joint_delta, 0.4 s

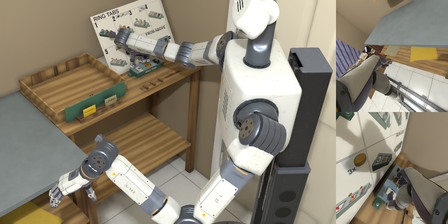R joints 29 49 0 50 5 -100 101, 409 -736 822, 1 0 -100, -69 -72 0, 22, tips 17 21 106, 17 72 108, 6 44 74, -10 40 66, -21 39 60. L joints 31 14 -20 103 11 -92 23, 603 167 911, 0 0 -100, -100 0 0, 96, tips 15 12 123, 21 -106 124, 4 -106 125, -13 -107 122, -28 -104 102. Torso joints 708. Camera 375 1083 1978, -5 -78 -62, -100 5 2

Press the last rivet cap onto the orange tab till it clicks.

R541486486449480500523499t500500500i500501500m500500500r500500500l500500500 L500500501500501501500500
